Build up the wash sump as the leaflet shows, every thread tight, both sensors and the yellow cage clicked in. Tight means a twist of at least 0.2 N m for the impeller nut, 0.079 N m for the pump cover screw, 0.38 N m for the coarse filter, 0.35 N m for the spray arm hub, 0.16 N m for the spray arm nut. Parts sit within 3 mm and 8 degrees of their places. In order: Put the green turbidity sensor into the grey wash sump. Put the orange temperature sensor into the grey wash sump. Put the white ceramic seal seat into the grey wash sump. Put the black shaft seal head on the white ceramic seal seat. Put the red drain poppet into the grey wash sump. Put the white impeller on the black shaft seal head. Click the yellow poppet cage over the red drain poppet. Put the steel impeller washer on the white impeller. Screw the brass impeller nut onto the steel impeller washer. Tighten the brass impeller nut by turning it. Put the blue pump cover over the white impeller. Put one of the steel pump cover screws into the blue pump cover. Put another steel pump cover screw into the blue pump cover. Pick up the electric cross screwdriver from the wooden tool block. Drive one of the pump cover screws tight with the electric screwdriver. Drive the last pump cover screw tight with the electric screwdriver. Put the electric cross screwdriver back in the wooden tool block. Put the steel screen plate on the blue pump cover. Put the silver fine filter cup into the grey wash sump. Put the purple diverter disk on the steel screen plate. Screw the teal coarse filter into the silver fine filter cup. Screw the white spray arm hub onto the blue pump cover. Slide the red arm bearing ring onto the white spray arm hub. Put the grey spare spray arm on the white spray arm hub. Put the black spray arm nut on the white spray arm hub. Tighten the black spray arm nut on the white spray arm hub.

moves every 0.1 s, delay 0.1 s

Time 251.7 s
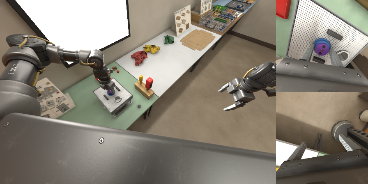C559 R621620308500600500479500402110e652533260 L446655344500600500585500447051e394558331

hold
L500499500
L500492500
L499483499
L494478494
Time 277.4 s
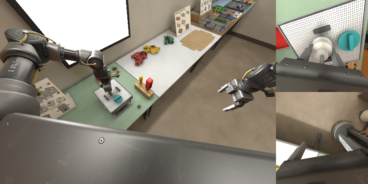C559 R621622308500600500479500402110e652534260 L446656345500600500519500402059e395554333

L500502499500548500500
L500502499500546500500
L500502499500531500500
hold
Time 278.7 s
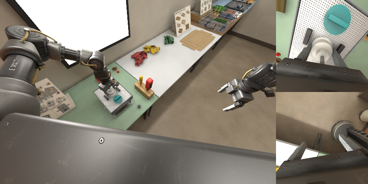C559 R621622308500600500479500402110e652534260 L446657344500600500445500417067e397553333

L500489499
L500479500
L499469500
L499461500
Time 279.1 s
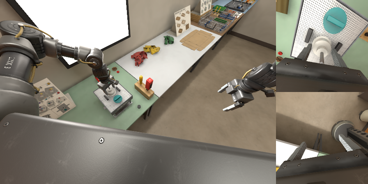C559 R621622308500600500479500402110e652534260 L446651344500600500445500417067e396549333

L500458500
L501458499500497500500
L503458499499492500500
L505456499499487500500e502470495
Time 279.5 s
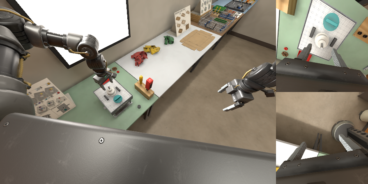C559 R621622308500600500479500402110e652534260 L446634344500600501447501415067e394538331

L506453499500484501500e502466494
L506450498500483500500e503463491
L506449498500482500500e503458488
L506455498499484500500e505462489
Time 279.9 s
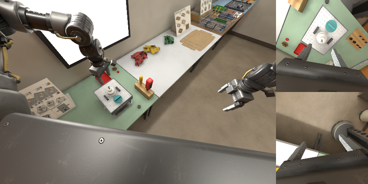C559 R621622308500600500479500402110e652534260 L448615344500600500467501405067e394525328

L505465498499487500500
L503479499499492500500
L501491501
L500498501
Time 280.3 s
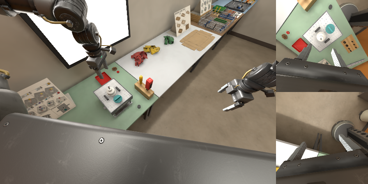C559 R621622308500600500479500402110e652534260 L450602343500600500483500401067e395513325

L500500500500500500500
hold
hold
B500500501
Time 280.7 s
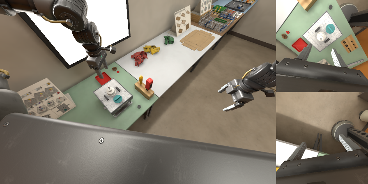C559 R621622308500600500479500402110e652534260 L450602343500600500483500401067e395513324

B500500509
B500500524
L498500500 B500500540
R497499502 B500500553
